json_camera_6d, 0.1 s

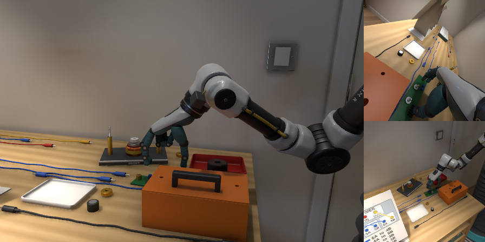R -40 97 662, -3 97 23, -98 -8 20, 74, tips 15 2 124, 24 91 125, 6 91 126, -10 40 66, -22 39 59. Base. Camera 1138, 3 -97 -23
{"arm": {"position": [-0.040, 0.097, 0.662], "rotation": [-0.207, 0.221, -0.953, -0.978, -0.076, 0.195], "gripper": 0.074, "thumb": [0.015, 0.002, 0.124], "index": [0.024, 0.091, 0.125], "middle": [0.006, 0.091, 0.126], "ring": [-0.010, 0.040, 0.066], "little": [-0.022, 0.039, 0.059]}, "base": [0.000, 0.000, 0.000]}

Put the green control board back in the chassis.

{"arm": {"position": [-0.041, 0.104, 0.661], "rotation": [-0.241, 0.217, -0.946, -0.970, -0.082, 0.228], "gripper": 0.073, "thumb": [0.015, 0.002, 0.124], "index": [0.024, 0.091, 0.125], "middle": [0.006, 0.091, 0.126], "ring": [-0.010, 0.040, 0.066], "little": [-0.022, 0.039, 0.059]}, "base": [0.000, 0.000, 0.000]}
